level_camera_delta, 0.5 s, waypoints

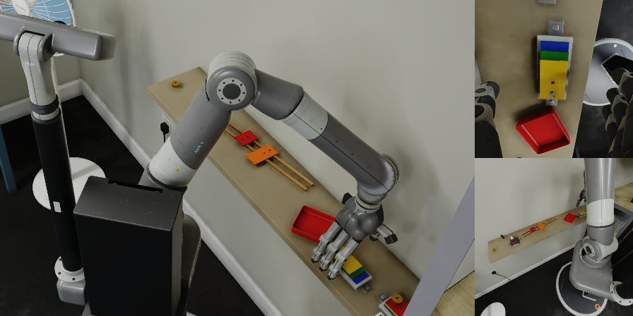R 388 1315 965, -2 100 -2, -80 -3 -59, 152, tips 0 -89 177, 30 87 178, 0 87 179, -30 88 179. Base. Camera 2268, 6 72 69, 100 -8 0

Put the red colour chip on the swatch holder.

R472484538500467500463t500517500i500476500m500477500r500477500 B500500500
